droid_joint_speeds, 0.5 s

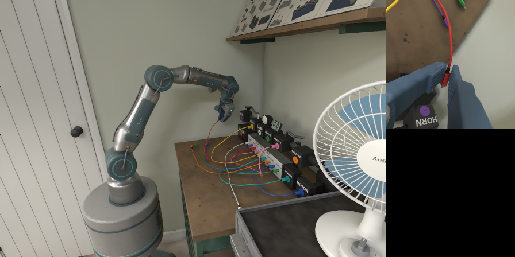R joints -18 27 81 33 69 -13, 579 304 173, -7 51 -86, -31 81 50, 11. Torso joints 59. Base. Camera 268 -860 568, 11 93 -35, 99 -14 -7

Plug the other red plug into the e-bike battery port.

[0.00, 0.36, -0.14, 0.12, -0.35, 0.35, 0.91, 0.000, 0.000, 0.000, 0.000]
